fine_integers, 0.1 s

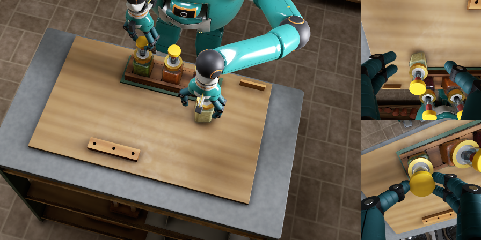R 376 -88 215, -1 5 -100, 29 96 4, 31, tips 0 -23 144, 12 24 146, -12 24 146. L 567 150 238, 0 0 -100, -5 -100 0, 76, tips 0 47 145, 12 -46 147, -12 -46 147. Base. Camera 1229 186 1479, -44 -6 -90, -25 97 6
37563,-8812,21544,-4516,-30890,-689,3051,0,-2346,14448,1152,2419,14640,-1151,2412,14579,56694,14990,23775,31383,-815,14,7565,0,4685,14510,1152,-4587,14655,-1151,-4594,14680,0,0,0

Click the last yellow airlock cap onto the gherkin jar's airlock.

37578,-8815,21583,-4512,-30873,-680,1516,0,142,13422,1152,287,13933,-1152,462,13982,56707,14991,23741,31384,-813,9,7620,0,4709,14509,1152,-4622,14655,-1152,-4629,14680,-20,4,-1
